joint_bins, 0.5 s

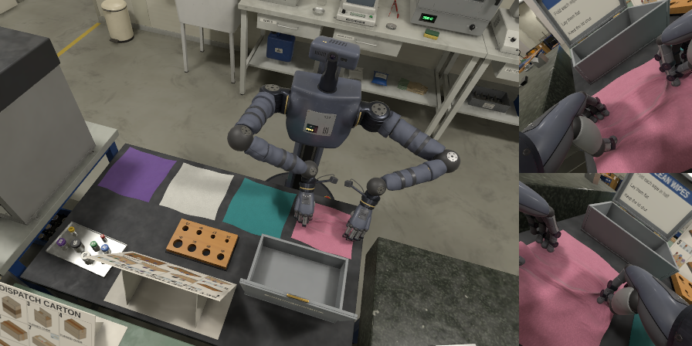R joints 101 14 -118 118 -135 70 -57, 462 26 815, 3 14 -99, 100 0 3, 0, tips 11 58 116, 20 41 122, 3 65 124, -13 54 122, -27 55 110. L joints 77 65 -94 127 44 -55 69, 476 190 816, 0 -15 -99, -98 17 -3, 41, tips 15 -19 124, 21 -75 125, 4 -75 125, -12 -75 121, -28 -77 109. Torso joints 594. Base. Camera 1234 -109 2005, -63 -7 -77, -19 98 6

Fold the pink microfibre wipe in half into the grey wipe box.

128 128 128 128 128 128 128 0 128 128 128 128 128 128 128 128 128 128 128 128 128 128 128 129 128 129 129 129 127 127 109 130 125 128 128 128 128 128 128 128 128 128 128 128 128 128 128 128 128 128
